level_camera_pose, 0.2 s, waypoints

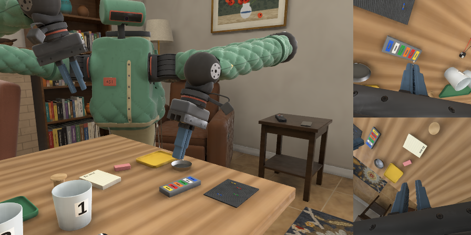R -251 57 666, 29 95 13, -94 31 -15, 15. L 4 211 593, -27 93 -24, -53 -35 -77, 1. Camera 297, 0 20 98, 100 0 0
R437514417529595513406531485015 L501553398473593476447465423001

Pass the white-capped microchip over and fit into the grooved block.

R444520407540590519413544478015 L492547402461587469445451432003
